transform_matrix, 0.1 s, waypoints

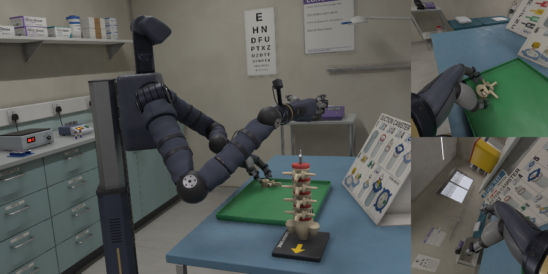R 577 -237 353, 36 92 17, 93 -35 -9, 96, tips 15 -12 123, 21 106 124, 4 106 125, -13 107 122, -28 104 102. L 464 -61 41, 45 -42 -79, -68 -73 1, 51, tips 15 -14 124, 24 -80 125, 6 -80 125, -10 -40 66, -22 -39 60. Camera 65 -1605 492, 12 98 -17, 99 -13 -7
right matrix: 0.023 0.933 0.359 0.577 -0.194 -0.348 0.917 -0.237 0.981 -0.091 0.173 0.353; gripper: 0.096; thumb: 0.015 -0.012 0.123; index: 0.021 0.106 0.124; middle: 0.004 0.106 0.125; ring: -0.013 0.107 0.122; little: -0.028 0.104 0.102
left matrix: 0.579 -0.682 0.447 0.464 -0.535 -0.731 -0.423 -0.061 0.616 0.006 -0.788 0.041; gripper: 0.051; thumb: 0.015 -0.014 0.124; index: 0.024 -0.080 0.125; middle: 0.006 -0.080 0.125; ring: -0.010 -0.040 0.066; little: -0.022 -0.039 0.060

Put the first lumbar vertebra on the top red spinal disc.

right matrix: 0.024 0.934 0.355 0.577 -0.195 -0.344 0.918 -0.237 0.981 -0.091 0.174 0.353
left matrix: 0.574 -0.686 0.447 0.464 -0.537 -0.728 -0.426 -0.060 0.617 0.004 -0.787 0.029; gripper: 0.034; thumb: 0.015 -0.026 0.124; index: 0.024 -0.068 0.125; middle: 0.006 -0.068 0.125; ring: -0.010 -0.040 0.067
